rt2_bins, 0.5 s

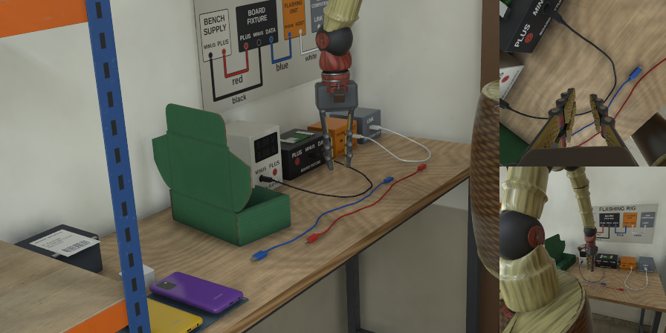R 532 177 76, -2 2 -100, -45 -89 0, 26. Camera -880 1121 617, 85 -43 -31, -47 -88 -7

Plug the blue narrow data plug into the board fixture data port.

0 108 53 115 127 128 25 205
